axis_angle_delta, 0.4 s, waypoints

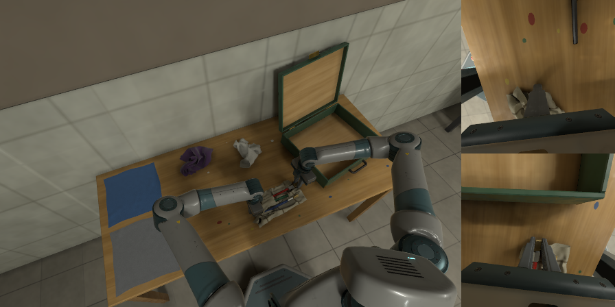R 538 -244 18, 0 0 -100, -100 -8 0, 18. L 496 33 14, 0 0 -100, 100 0 0, 0. Base. Camera 139 231 1168, 52 -16 -84, -36 -93 -4

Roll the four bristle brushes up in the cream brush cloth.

right position: 0.1 -2.3 0.1; gripper: 0.9
left position: 0.0 0.0 0.0
base: 0.0 0.0 0.0
